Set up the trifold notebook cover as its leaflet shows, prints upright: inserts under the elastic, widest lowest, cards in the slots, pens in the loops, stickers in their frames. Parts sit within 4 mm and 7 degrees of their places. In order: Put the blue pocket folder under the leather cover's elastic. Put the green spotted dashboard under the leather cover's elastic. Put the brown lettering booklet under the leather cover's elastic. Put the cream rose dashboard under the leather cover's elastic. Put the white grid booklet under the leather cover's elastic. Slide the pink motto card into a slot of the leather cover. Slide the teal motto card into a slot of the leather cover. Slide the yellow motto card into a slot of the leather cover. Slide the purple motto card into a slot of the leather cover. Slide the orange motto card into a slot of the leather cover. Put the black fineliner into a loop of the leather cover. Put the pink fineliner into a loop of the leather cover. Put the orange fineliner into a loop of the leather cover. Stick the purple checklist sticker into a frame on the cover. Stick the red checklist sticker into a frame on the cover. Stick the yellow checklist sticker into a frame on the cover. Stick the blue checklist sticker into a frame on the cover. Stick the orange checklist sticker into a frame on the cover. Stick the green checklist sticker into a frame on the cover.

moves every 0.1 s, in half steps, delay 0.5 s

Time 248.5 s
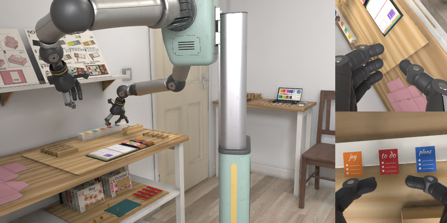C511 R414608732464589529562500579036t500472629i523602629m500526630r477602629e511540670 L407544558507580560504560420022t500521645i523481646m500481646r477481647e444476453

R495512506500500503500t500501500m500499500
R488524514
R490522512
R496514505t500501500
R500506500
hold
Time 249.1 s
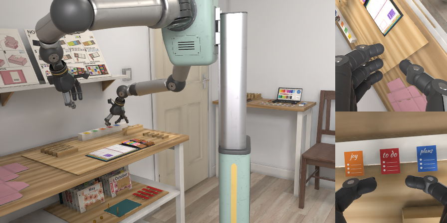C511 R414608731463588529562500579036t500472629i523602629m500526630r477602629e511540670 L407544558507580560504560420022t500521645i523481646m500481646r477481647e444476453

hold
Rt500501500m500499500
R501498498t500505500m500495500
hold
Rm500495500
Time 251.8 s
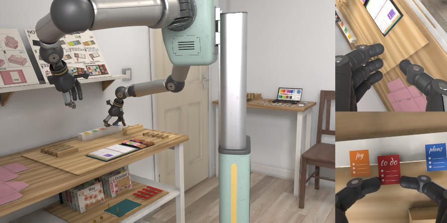C511 R412608725465589528562500578024t500477629i523593636m500518630r477592638e511543666 L407544558507580560504560420022t500521645i523481646m500481646r477481647e444476453

R502494393493502486500
R502500393493502486500
R502504393494500489500
R505510396494500489500
R504514398492500488500
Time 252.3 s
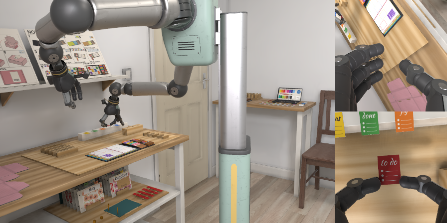C511 R413603698475594523563498578024t500477629i523593636m500518630r477592638e513548655 L407544558507580560504560420022t500521645i523481646m500481646r477481647e443476453

R504518398492500488500
R502520393492500488500
R502522393494502489500
R502520396494502489500
R504520400494500489500
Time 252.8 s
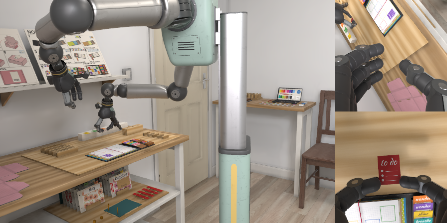C511 R414605669486597518563495578024t500477629i523593636m500518630r477592638e511550646 L407544558507580560504560420022t500521645i523481646m500481646r477481647e443476453

R506516420495500490500
R503512444495500493500
R503506466
R504504480497500497500
R502502491
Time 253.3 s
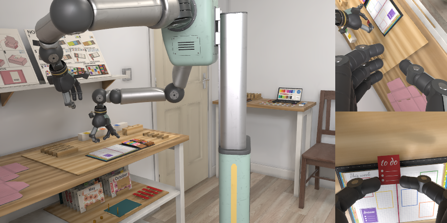C511 R414611640497599512563493577024t500477629i523593636m500518630r477592638e506550636 L407544558507580560504560420022t500521645i523481646m500481646r477481647e443476453

R501498498500500500500
hold
hold
hold
hold
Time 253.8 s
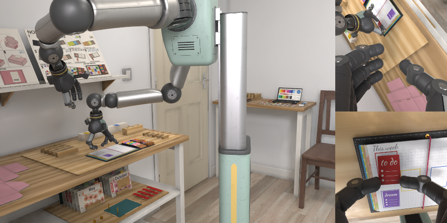C511 R415613628502600509563492578024t500477629i523593636m500518630r477592638e503549632 L407544558507580560504560420022t500521645i523481646m500481646r477481647e443476453

R503500503
R502500504
hold
R503498503
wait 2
R500506500
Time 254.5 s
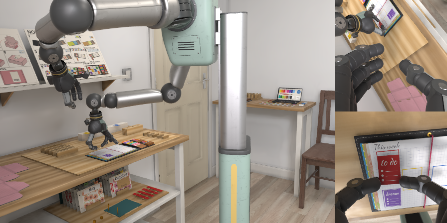C511 R415613628502600509563492578024t500477629i523593636m500518630r477592638e503549632 L407544558507580560504560420022t500521645i523481646m500481646r477481647e443476453

R501514498
R501514498
R503512500
R504508501
R506508500
R506508500
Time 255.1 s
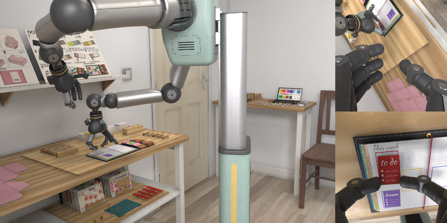C511 R415614628502600509563492578024t500477629i523593636m500518630r477592638e503549633 L407544558507580560504560420022t500521645i523481646m500481646r477481647e443476453

R504508501t500501500r500504497
Rm500499500r500502499
R502500501t500499500m500501500r500501500
hold
Rt500498500m500502500r500499501
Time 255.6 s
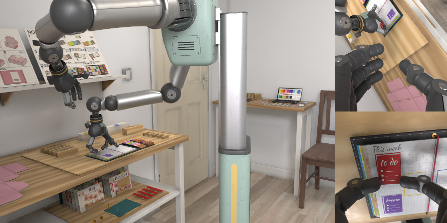C511 R415618628502600509563492578024t500477629i523593636m500518630r477592638e503549633 L407544558507580560504560420022t500521645i523481646m500481646r477481647e443476453

Rt500496500i500504497m500505500r500504497
Rt500497500i500507495m500505500r500506495
Rt500498500i500507495
Ri500506496r500504496
Rr500505496
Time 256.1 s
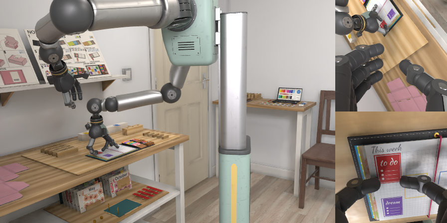C511 R415619628502600509563492578025t500476629i523593636m500519630r477592638e503549633 L407544558507580560504560420022t500521645i523481646m500481646r477481647e443476453

Ri500502498
hold
Ri500502498r500504496
R503492503i500503497r500504496
R503486505
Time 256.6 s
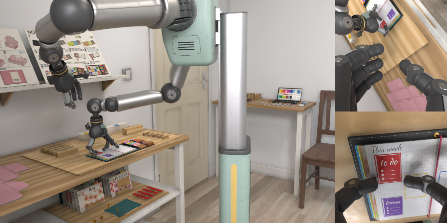C511 R415619628502600509563492578033t500474629i523602630m500524630r477594636e503549633 L407544558507580560504560420022t500521645i523481646m500481646r477481647e443476453

R505488515503500500500
R507496525506500500500
R508500531506500500500i500503498
R506500529506500500500
R504498517
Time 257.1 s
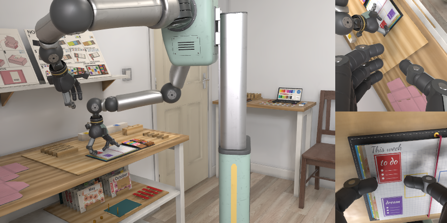C511 R415618628502600509563492578033t500473629i523600631m500524630r477598633e504549633 L407544558507580560504560420022t500521645i523481646m500481646r477481647e443476453

R503498505
hold
hold
R502504501
R503510503
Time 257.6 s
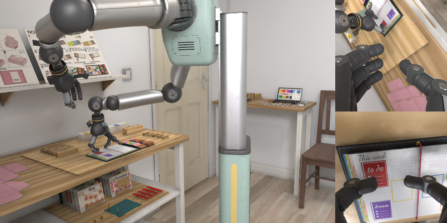C511 R416617634502599514562488577033t500473629i523602630m500524630r477598633e505549636 L407544558507580560504560420022t500521645i523481646m500481646r477481647e443476453

R503510503
R502508501
R502504501
R502504501
R503504503t500500501
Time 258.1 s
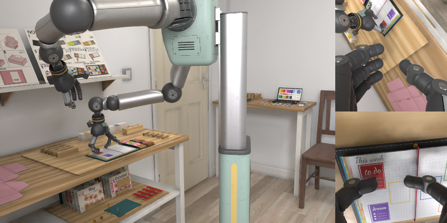C511 R416618634502599514562488577033t500473629i523603629m500524630r477598633e504549636 L407544558507580560504560420022t500521645i523481646m500481646r477481647e443476453

R503504503
hold
Rt500499502
hold
hold
R502496507502500501500t500497502m500502500
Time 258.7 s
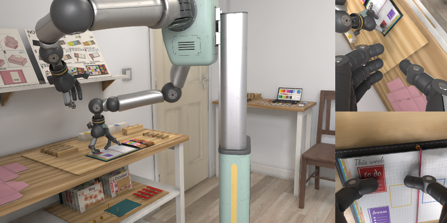C511 R416619634502599513562488577032t500475628i523603629m500524630r477598633e504549636 L407544558507580560504560420022t500521645i523481646m500481646r477481647e443476453

R497486516t500496502
R491472532503500505500
R483462547505500510500t500499500
R476456561507498514500
R470454572507498517500t500501499
R466460582508498518500e493490542
R462466586507498519500e490486545
R461476594507498519500
